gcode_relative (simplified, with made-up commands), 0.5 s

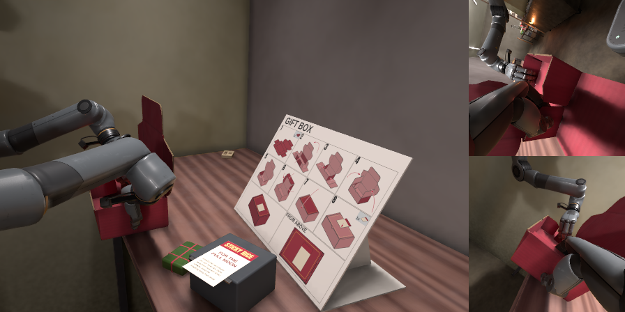R 571 -98 29, 1 25 -97, 4 97 25, 7, tips 17 38 120, 25 62 124, 6 62 124, -14 62 121. L 620 137 43, 47 -15 -87, 30 95 0, 0, tips 15 -38 123, 24 -54 125, 6 -50 124, -13 -46 119. Base. Camera 402 -856 429, 49 82 -29, 86 -51 2

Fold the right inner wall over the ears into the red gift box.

T1 G91 G1 X-0.1 Y3.8 Z-6.0 A-17.6 B1.2 C-0.3 S0.0
T1 M100 (thumb) -3.1 -17.7 7.4
T1 M100 (index) 0.5 10.9 4.6
T1 M100 (middle) 0.0 5.7 3.1
T1 M100 (ring) 0.0 4.1 2.0
